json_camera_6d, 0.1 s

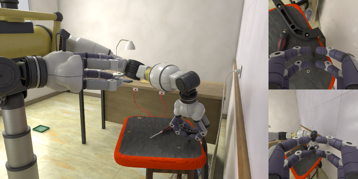R -62 -70 701, 77 -10 63, 63 26 -73, 18, tips 29 -22 211, 29 22 210, -29 22 210, -29 -22 210. L 309 245 1145, 18 83 53, 83 17 -54, 17, tips 29 21 210, 29 -21 210, -29 -21 210, -29 21 210. Camera 1274, 1 -96 -28
{"right": {"position": [-0.062, -0.070, 0.701], "rotation": [0.091, -0.961, -0.260, 0.634, 0.257, -0.730], "gripper": 0.018, "thumb": [0.029, -0.022, 0.211], "index": [0.029, 0.022, 0.210], "middle": [-0.029, 0.022, 0.210], "ring": [-0.029, -0.022, 0.210]}, "left": {"position": [0.309, 0.245, 1.145], "rotation": [0.533, -0.532, 0.657, 0.827, 0.166, -0.537], "gripper": 0.017, "thumb": [0.029, 0.021, 0.210], "index": [0.029, -0.021, 0.210], "middle": [-0.029, -0.021, 0.210], "ring": [-0.029, 0.021, 0.210]}}

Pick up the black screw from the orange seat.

{"right": {"position": [-0.062, -0.070, 0.701], "rotation": [0.091, -0.961, -0.260, 0.635, 0.257, -0.729], "gripper": 0.018, "thumb": [0.029, -0.023, 0.211], "index": [0.029, 0.022, 0.211], "middle": [-0.029, 0.022, 0.211], "ring": [-0.029, -0.022, 0.211]}, "left": {"position": [0.310, 0.245, 1.154], "rotation": [0.409, -0.555, 0.724, 0.903, 0.129, -0.410], "gripper": 0.017, "thumb": [0.029, 0.021, 0.211], "index": [0.029, -0.021, 0.210], "middle": [-0.029, -0.021, 0.210], "ring": [-0.029, 0.022, 0.210]}}
